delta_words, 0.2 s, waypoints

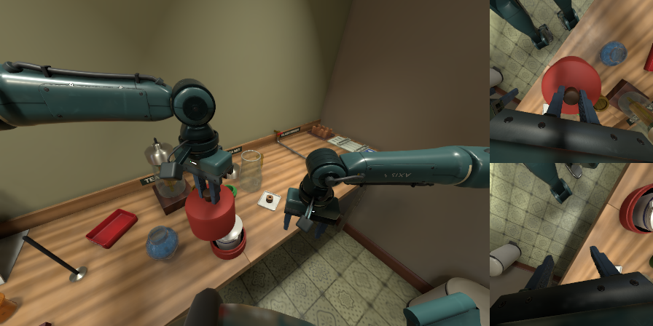R 153 402 251, 0 100 1, -95 -1 30, 70. L -83 282 262, 0 100 -1, -87 0 50, 26. Base. Camera 1332, 0 59 81, 100 0 0

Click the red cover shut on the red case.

R right 0 L right 25 down 16 away 15 tipaway 0 close 26 B500500500
